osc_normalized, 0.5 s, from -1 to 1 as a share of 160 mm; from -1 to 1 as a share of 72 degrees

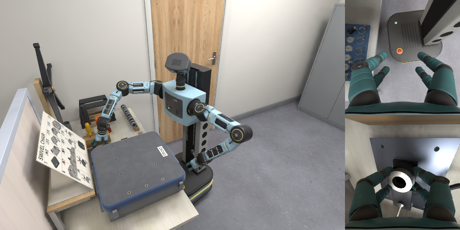R 616 -234 692, 30 -5 -95, -94 17 -30, 37, tips 20 -25 129, 19 28 131, -19 26 131, -19 -25 130. L 132 226 575, -8 -55 -83, -99 14 0, 60, tips 19 38 131, 19 -38 131, -19 -38 131, -19 38 131. Base. Camera 848 952 1635, -51 -68 -52, -79 61 -2

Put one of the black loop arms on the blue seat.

[-0.253, 0.037, 0.003, 0.001, -0.003, -0.027, 0.61, 0.000, 0.000, 0.000, 0.000, 0.000, 0.000, 0.000, 0.000, 0.000, 0.000, 0.000, 0.000, 0.000, 0.000, 0.000, 0.000, 0.000, 0.000, -0.07, 0.000, 0.000, 0.000, 0.000, 0.000, 0.000, 0.000, 0.000, 0.000, 0.000, 0.000, 0.000, 0.000, 0.000, 0.000]
